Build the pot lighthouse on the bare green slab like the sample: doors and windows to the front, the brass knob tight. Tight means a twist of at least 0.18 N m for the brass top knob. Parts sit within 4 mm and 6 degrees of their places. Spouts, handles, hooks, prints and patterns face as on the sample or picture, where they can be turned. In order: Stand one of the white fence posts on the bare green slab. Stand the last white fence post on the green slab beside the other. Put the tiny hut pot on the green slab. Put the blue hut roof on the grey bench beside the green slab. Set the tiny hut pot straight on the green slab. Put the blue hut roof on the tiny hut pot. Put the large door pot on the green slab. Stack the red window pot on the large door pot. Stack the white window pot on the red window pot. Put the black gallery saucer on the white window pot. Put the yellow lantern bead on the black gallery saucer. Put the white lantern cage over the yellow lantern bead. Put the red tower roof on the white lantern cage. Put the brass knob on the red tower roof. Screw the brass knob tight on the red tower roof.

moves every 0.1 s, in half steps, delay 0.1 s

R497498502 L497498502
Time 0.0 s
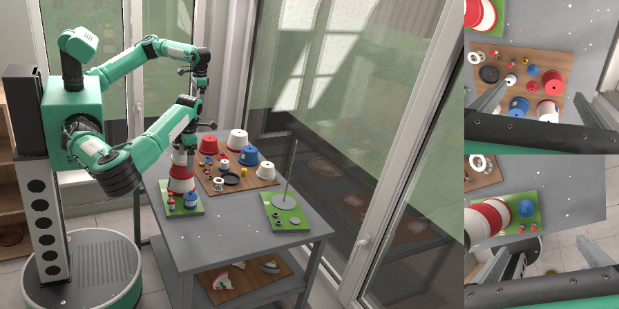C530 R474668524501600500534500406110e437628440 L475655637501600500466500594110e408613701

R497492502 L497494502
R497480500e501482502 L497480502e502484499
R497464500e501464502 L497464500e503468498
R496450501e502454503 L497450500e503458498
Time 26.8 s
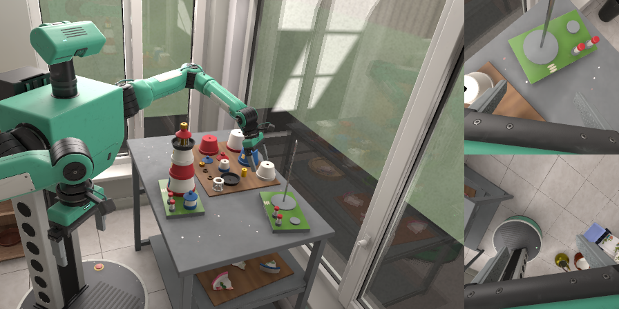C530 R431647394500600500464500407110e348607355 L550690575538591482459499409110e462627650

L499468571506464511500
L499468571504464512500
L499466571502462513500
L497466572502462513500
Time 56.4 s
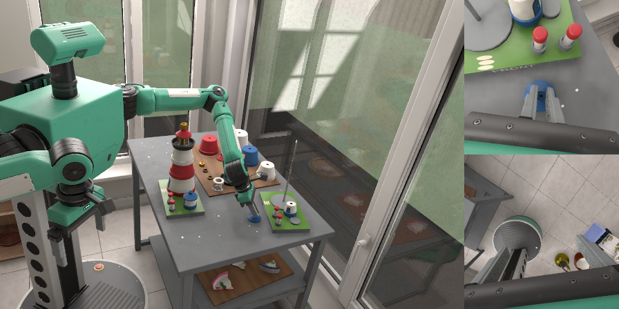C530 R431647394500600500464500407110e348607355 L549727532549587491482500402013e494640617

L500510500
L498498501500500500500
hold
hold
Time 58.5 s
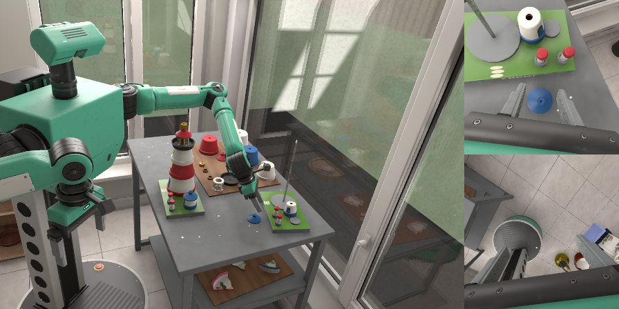C530 R431647394500600500464500407110e348608355 L555714533553585495491499400064e494636617

L592470519500470490500
L587478519500470490500
L579486518502472489500
L562492516503478490500
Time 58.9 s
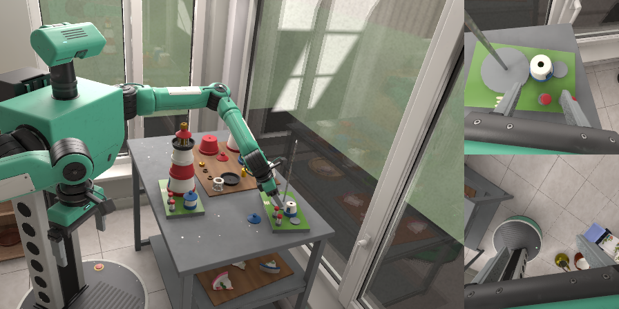C530 R431647394500600500464500407110e348608355 L574709537558581507513499401064e498636609

L544496512501484494500
L523498508500492497500
hold
hold
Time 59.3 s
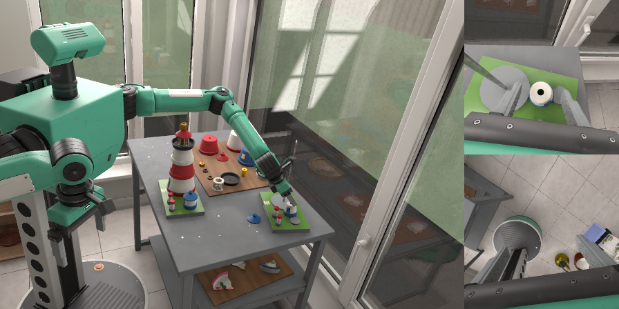C530 R431647394500600500464500407110e348608355 L583708539560579514523500403064e500637606

hold
hold
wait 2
L499498498
hold
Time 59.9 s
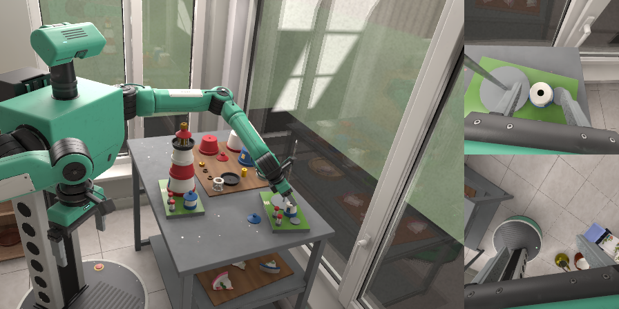C530 R431647394500600500464500407110e348608355 L583708539560579514523500403064e500637606

hold
hold
L501514502484500492500e496508511
L505530504472500486500
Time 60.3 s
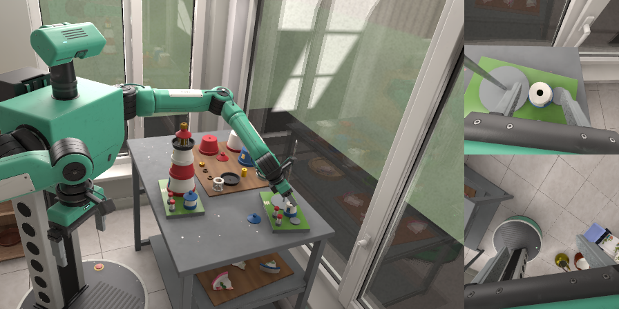C530 R431647394500600500464500407110e348608355 L583709538562578510523495403064e499637607

L506538505480500490500
L508534504492500496500
L508528501
L507522500
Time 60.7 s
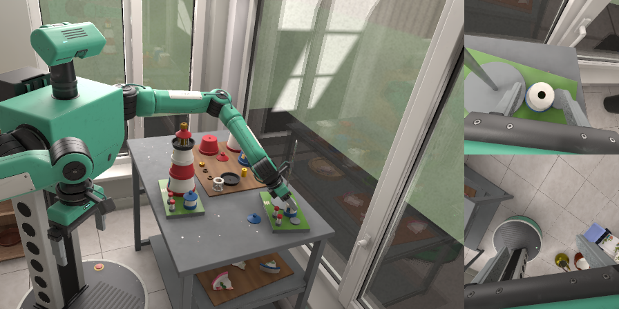C530 R431647394500600500464500407110e348608355 L585717539565576503522485404064e498642608

L503510500
L498502501
hold
L498498501500500500476
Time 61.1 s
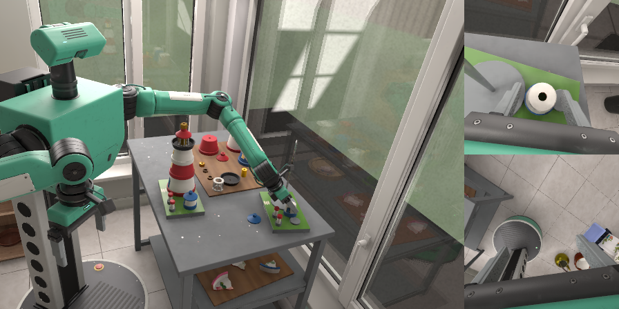C530 R431647394500600500464500407110e348608355 L586719539565576503522485404064e498643608

L498500501
hold
hold
hold
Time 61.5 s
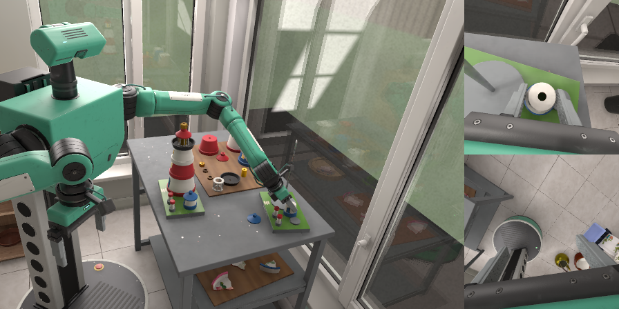C530 R431647394500600500464500407110e348608355 L586719539565576503522485404046e498643608

L500500503500500500492
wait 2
L499488496515500506500
L501476492527502510500
L504476485522508509500
L502484486508514504500
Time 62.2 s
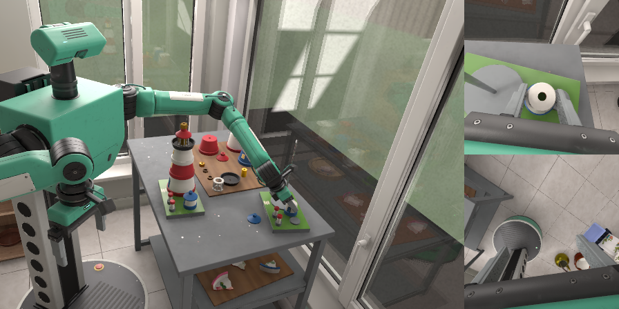C530 R431647394500600500464500407110e348608355 L586716537561578512520499402046e501640602

L503490488500522500500
L504492489499528498500
L505496486500532500500e498490507
L504496485500532500500e498492507
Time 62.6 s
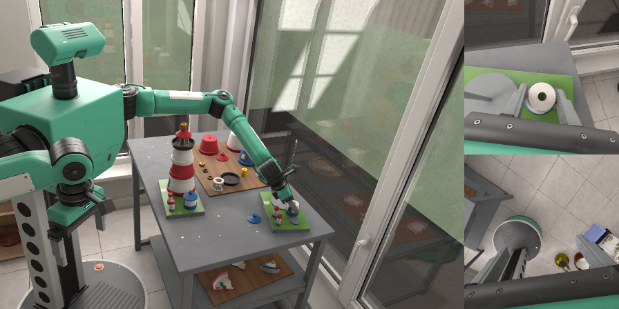C530 R431647394500600500464500407110e348608355 L587715534562578500501500400046e500639604

L503496488500530500500e498496507
L503498488500530500500
L502496486497532500500
L502496486497532500500
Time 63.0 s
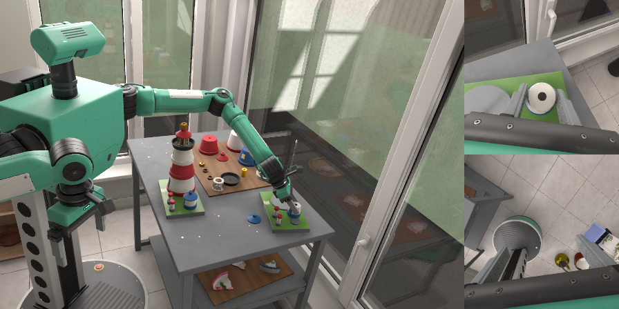C530 R431647394500600500464500407110e348607355 L588715531561578486478500402046e499638606

L500496487500530500500
L500496487500530500500
L500496487500530500500
L502496489500530500500
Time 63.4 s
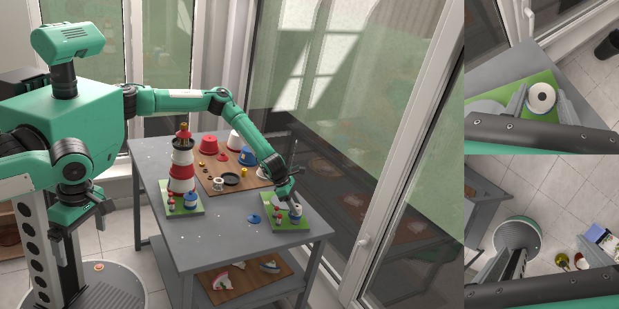C530 R431647394500600500464500407110e348607355 L589714528556578473457500410046e499638607

L500498490500524500500
L500498493500518500500
L499498496500510500500
hold
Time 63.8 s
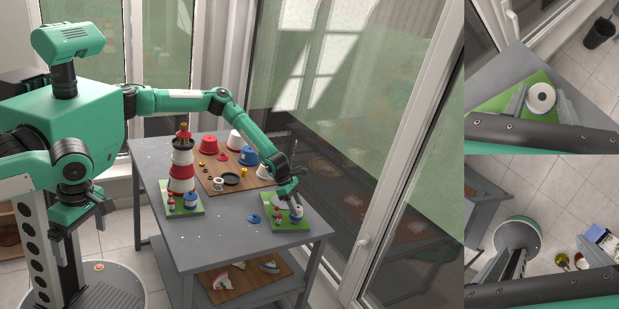C530 R431647394500600500464500407110e348607355 L589714526552578466445500417046e499638607

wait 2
L496500501
L497504500
L497508500e506500488
L497510500
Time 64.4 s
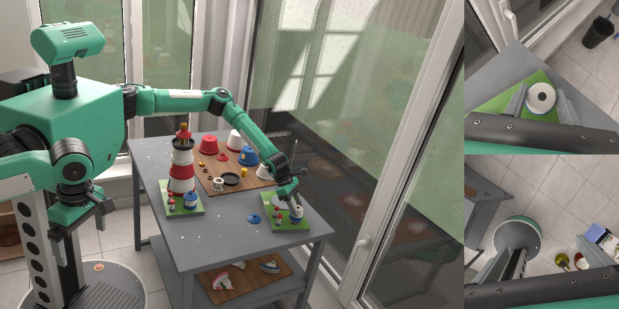C530 R431647394500600500464500407110e348607355 L589715526552578466445500417046e499638607

L498508501
L498510501
L497510500
L497510500
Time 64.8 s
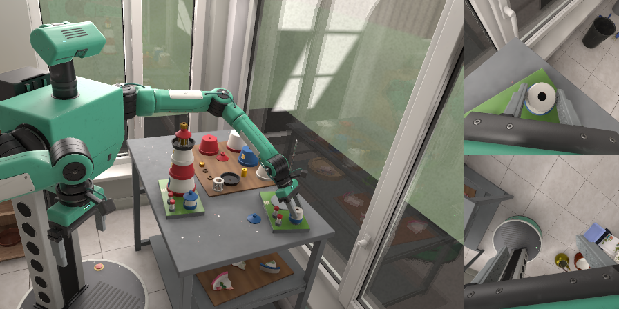C530 R431647394500600500464500407110e348607355 L589718526552578466445500417046e499639606

L497508500
L498508501
L498510501
L498508501
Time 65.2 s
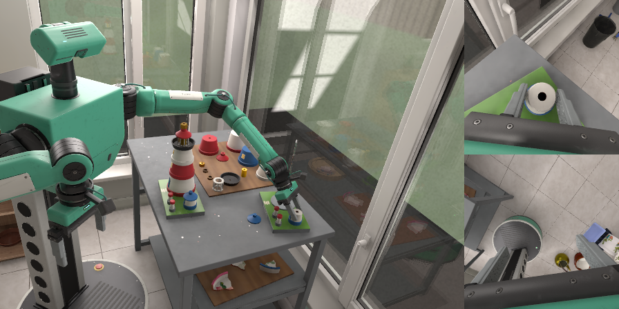C530 R431647394500600500464500407110e348607355 L589720526552578466445500417046e499640605

hold
hold
L500500500500500500500
hold
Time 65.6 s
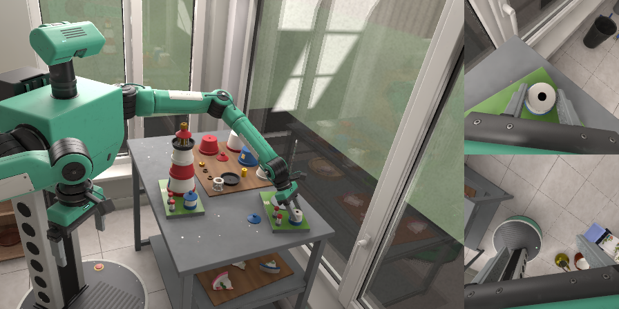C530 R431647394500600500464500407110e348607355 L589720526552578466445501417046e500640605

hold
L497500502
L498498501
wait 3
L498498501500500500513
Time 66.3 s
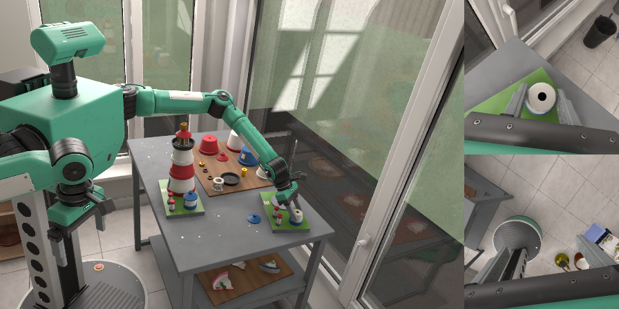C530 R431647394500600500464500407110e348607355 L590720526552578466445501417046e500640605

hold
hold
hold
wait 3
L494482502
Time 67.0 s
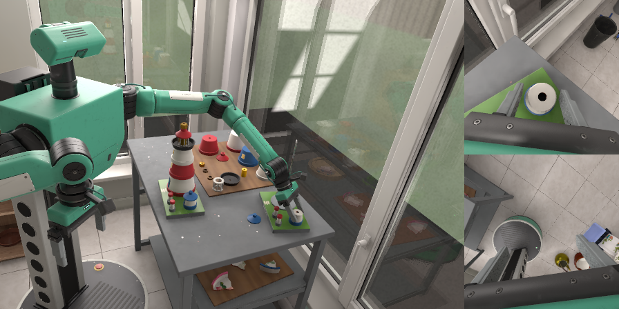C530 R431647394500600500464500407110e348607355 L590720526552578466445501417059e500640605

L488460507497500500470
L472440509498504501500
L451430512502510503500
L425436514504518505500
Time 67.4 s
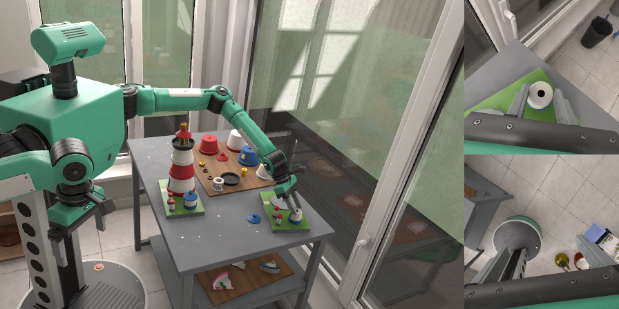C530 R431647394500600500464500407110e348607355 L584709527550579464442500418029e497635612

Re504500499 L404454515505524506500e467470560
L392484516507528510500
L389512516507528510500
L398540517507526510500
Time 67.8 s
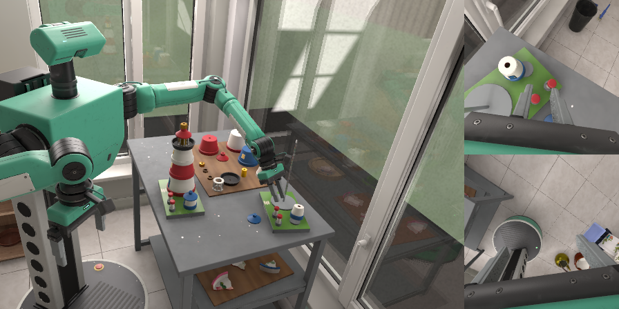C530 R431647394500600500463500407110e348608355 L563705530539583460428501431029e489631625

L411558515508524507500
L428560511506520505500
L446548508504514505500e496506505
L469528506502508503500e500500500
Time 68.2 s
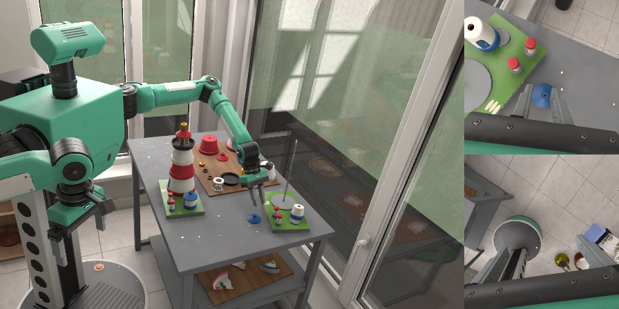C530 R431647394500600500464500407110e348608355 L548716533530586459419500442029e486634629

L487510502e500502500
hold
hold
hold
R498494501 L497492500
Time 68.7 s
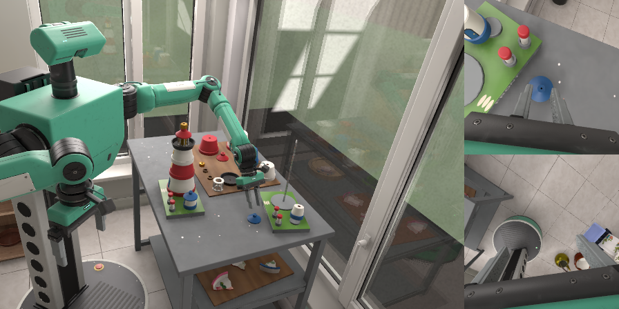C530 R431647394500600500464500407110e348608355 L546718533529586459418500443029e485634630

R498480501e503478500 L497480500e503482498
R497462500e503460500 L498462501e503464498
R496448501e503450500 L498448501e503452498
R497446502e504450502 L498446501e502454499
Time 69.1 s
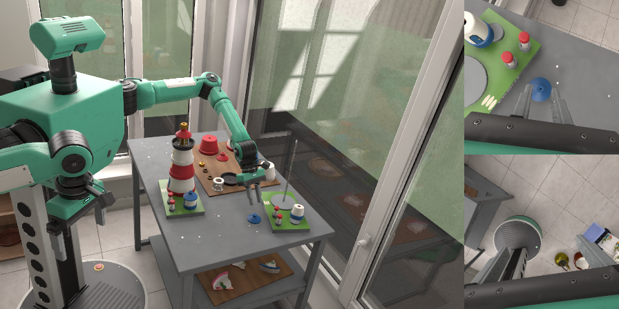C530 R431640394500600500464500407110e348601355 L546711533529586459418500443029e485628630

R498452501e506456501 L497452500e502460499
R498458501e504458499 L498458501e502462499
R498462501e502458499 L500462500e504460495
R498476501e502464499 L500474500e505466494
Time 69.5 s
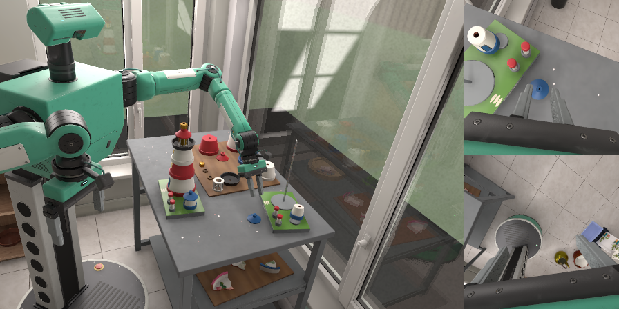C530 R431630394500600500464500407110e348592355 L546701533529586459418500443029e485619630

L497490500
R497498500
hold
hold
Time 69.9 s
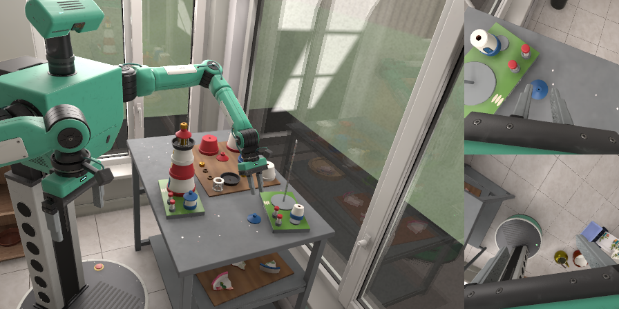C530 R431629394500600500464500407110e348590355 L546701533529586459418500443029e485617630

hold
L508498501499492498535
L521500502499484498500
L537504502497474500500
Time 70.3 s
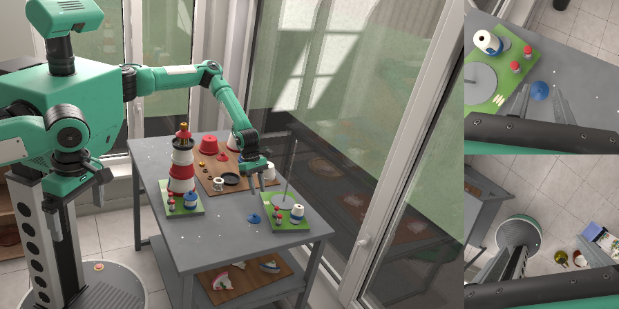C530 R431629394500600500464500407110e348590355 L548701533532586460421500438057e486617629

L547506502497468500500
L551506501498464497500
L551506504499462496500
L551506504498462497500
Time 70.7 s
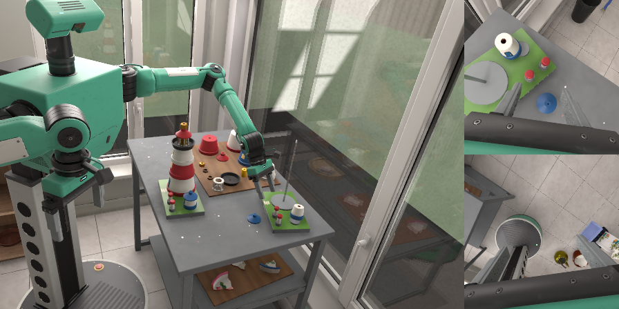C530 R431629394500600500464500407110e348590355 L559703534542585468440500420064e490619624

L551506504498464497500e522506466
L551508504499464496500
L551506504499464496500
L548506504500464497500
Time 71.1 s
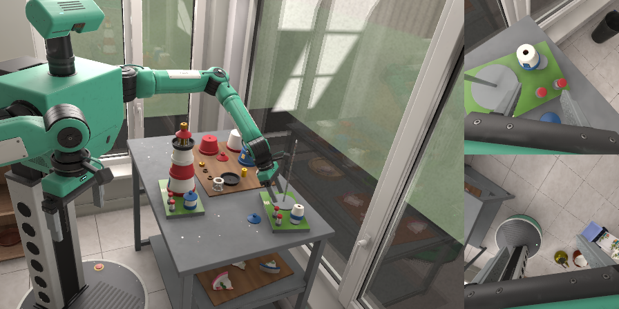C530 R431629394500600500464500407110e348590355 L571704534551584479463499407064e494622617

L549506505500462497500
L549506505499462496500
L549506505499464496500
L546506505500466497500
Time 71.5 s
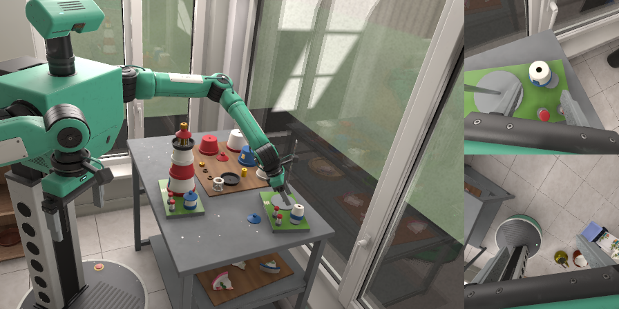C530 R431629394500600500464500407110e348590355 L582706535556582494490499401064e498625608

L541506504500468497500e520510447
L531504504500474497500e516506455
L522500503500482497500
L511500504
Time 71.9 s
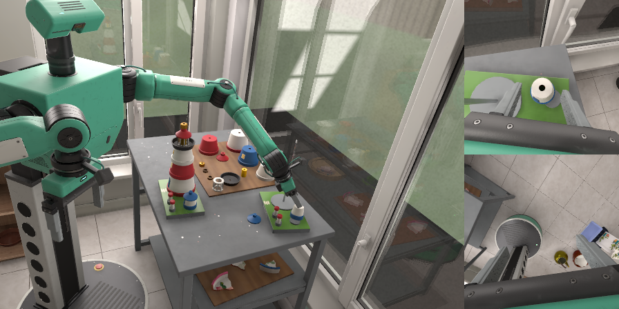C530 R431629394500600500464500407110e348590355 L589708536557582505509499400064e501627599

hold
hold
hold
L502506499490498503500
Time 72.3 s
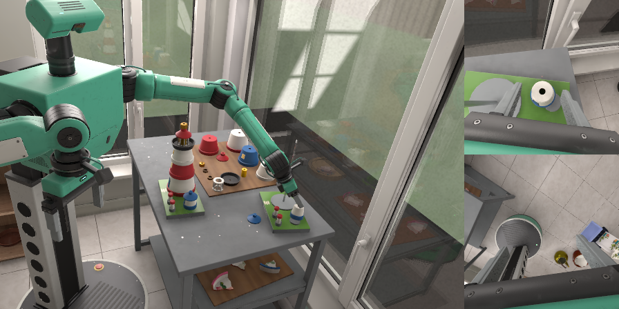C530 R431629394500600500464500407110e348590355 L589708536558582505510499400064e501627599

L503514498480498507500
L502518499477500510500
L502518499479500508500
L504524499486500505500
